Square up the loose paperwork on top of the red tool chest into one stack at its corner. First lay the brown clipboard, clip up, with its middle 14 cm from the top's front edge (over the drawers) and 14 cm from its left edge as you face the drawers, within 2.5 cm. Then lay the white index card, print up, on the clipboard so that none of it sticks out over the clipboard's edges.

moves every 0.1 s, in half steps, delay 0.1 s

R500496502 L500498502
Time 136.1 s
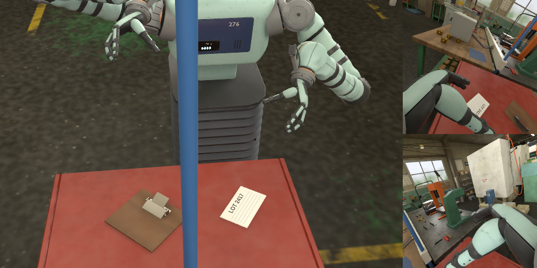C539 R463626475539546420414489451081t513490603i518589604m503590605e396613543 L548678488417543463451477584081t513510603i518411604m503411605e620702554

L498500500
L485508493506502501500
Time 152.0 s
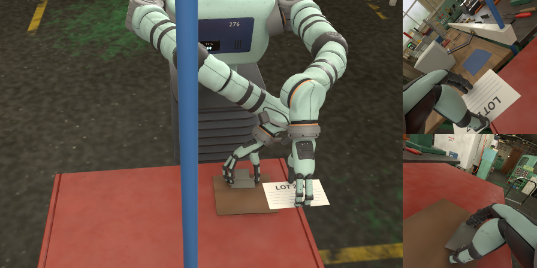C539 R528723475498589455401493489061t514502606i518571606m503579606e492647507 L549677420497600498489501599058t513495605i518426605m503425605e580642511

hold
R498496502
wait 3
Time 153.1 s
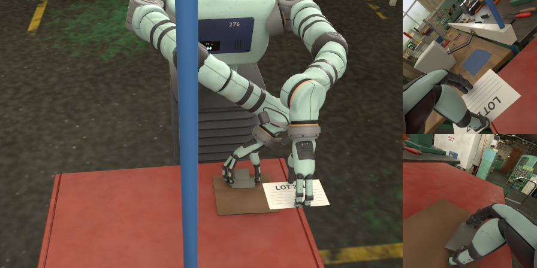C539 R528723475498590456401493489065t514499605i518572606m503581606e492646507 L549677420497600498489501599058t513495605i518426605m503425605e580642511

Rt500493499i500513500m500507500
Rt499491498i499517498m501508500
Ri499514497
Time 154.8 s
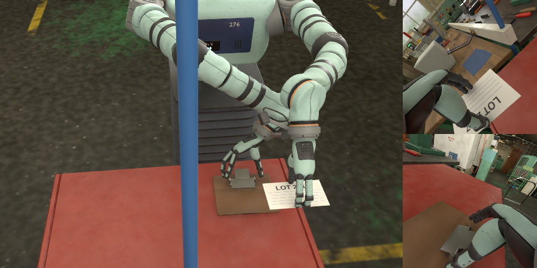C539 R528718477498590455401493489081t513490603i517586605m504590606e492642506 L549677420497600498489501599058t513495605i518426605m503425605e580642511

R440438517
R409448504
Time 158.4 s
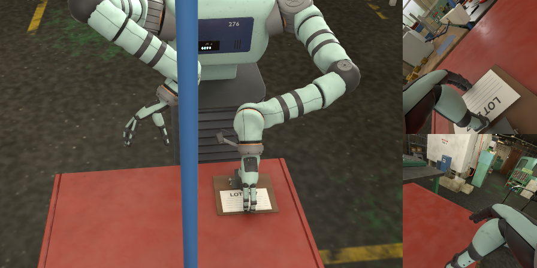C539 R465691475498590456401493489081t513490603i517586605m504590606e431612511 L528723459497600498490501599064t513495605i518422605m503416605e594665515

Li500498500
hold
Li500498500m500501500
hold
Li500498500
Li500498500
L502494502t499508500i500499500m500502500
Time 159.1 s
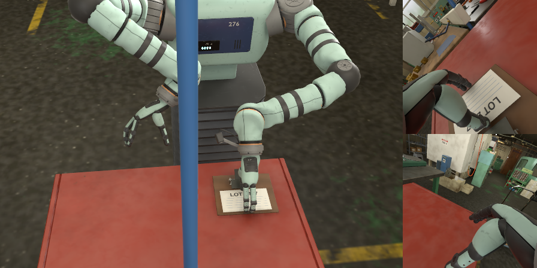C539 R465691475498590456401493489081t513490603i517586605m504590606e431612511 L528723459497600498490501599066t513496605i518418605m503416605e594665515

L502476502t499513499i500495500m500496500
L500456502498500502500t500513498i500493499m500494500
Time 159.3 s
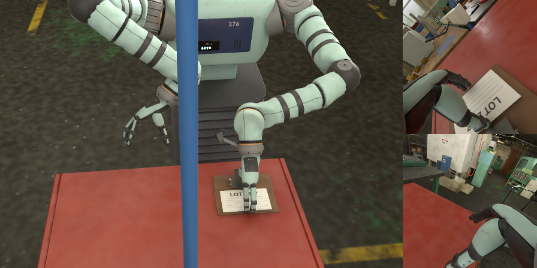C539 R465691475498590456401493489081t513490603i517586605m504590606e431612511 L528722459497600498490501599070t513500605i518417605m503417605e594665515

L498438500492500503500
L497422494486500505500e510462497
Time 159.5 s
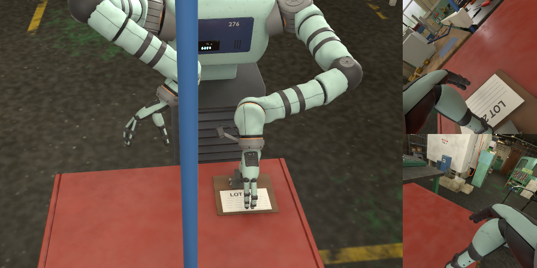C539 R465691475498590456401493489081t513490603i517586605m504590606e431612511 L528717459496600497490503599081t513508604i518412605m503412605e595662515

L495410486475500510500e514462499
L494404479465500513500
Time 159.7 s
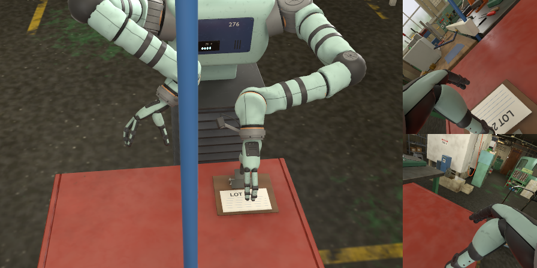C539 R465691475498590456401493489081t513490603i517586605m504590606e431612511 L527708457494599489490510599081t513510603i518411604m503410605e596658515

L492404479459500512500
L492410479461500512500
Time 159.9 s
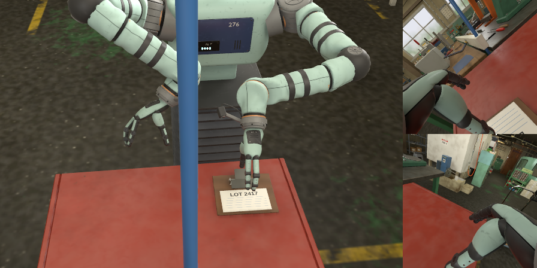C539 R465691475498590456401493489081t513490603i517586605m504590606e431612511 L527697454489596475489524596081t513510603i518411604m503410605e598655515

L493428483469502511500
L495450489479500508500
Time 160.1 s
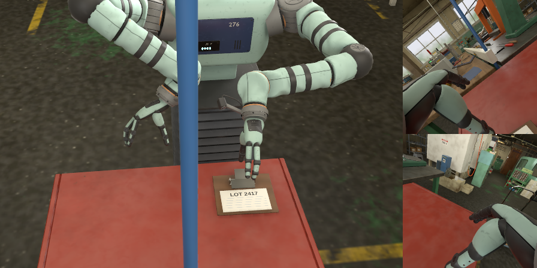C539 R465691475498590456401493489081t513490603i517586605m504590606e431612511 L526687451484591462487536592081t513510603i518411604m503410605e600653515

L496474496488500505500
hold
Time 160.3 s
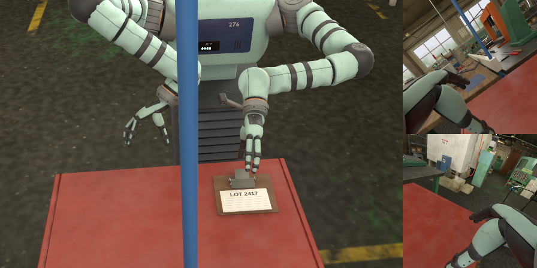C539 R465691475498590456401493489081t513490603i517586605m504590606e431612511 L525683450482588456486542590081t513510603i518411604m503410605e600653516

hold
L502498502
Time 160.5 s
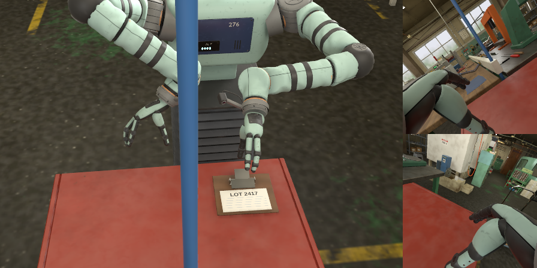C539 R465691475498590456401493489081t513490603i517586605m504590606e431612511 L525683450482588455487543589081t513510603i518411604m503410605e601653516

hold
hold
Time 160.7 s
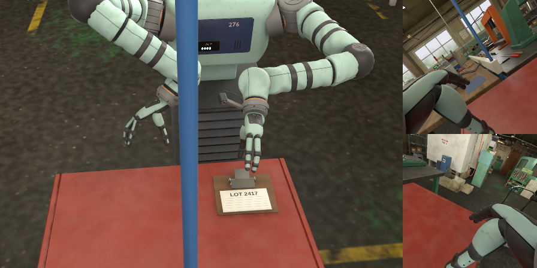C539 R465691475498590456401493489081t513490603i517586605m504590606e431612511 L525683450482587455487543589081t513510603i518411604m503410605e601653516

hold
hold
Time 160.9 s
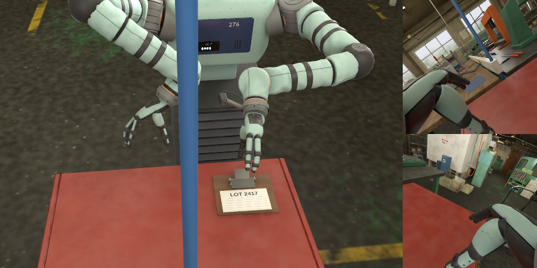C539 R465691475498590456401493489081t513490603i517586605m504590606e431612511 L525683450482587455487543589081t513510603i518411604m503410605e601653516

hold
hold
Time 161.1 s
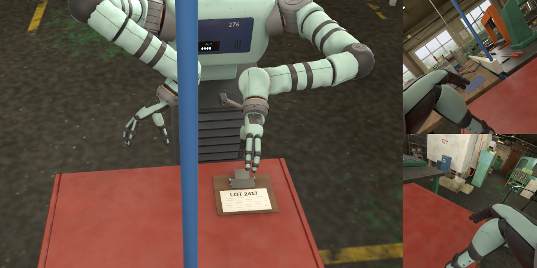C539 R465691475498590456401493489081t513490603i517586605m504590606e431612511 L525683450482588455487543589081t513510603i518411604m503410605e601653516

hold
hold
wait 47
done
